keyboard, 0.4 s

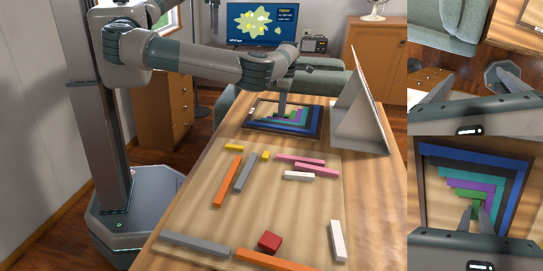R 306 561 1105, -1 100 0, -37 0 -93, 21. L 45 303 1571, 0 100 0, 7 0 -100, 128. Base. Camera 595, -2 51 86, 100 3 0

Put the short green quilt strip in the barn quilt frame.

R> d3 f1 s1 x3
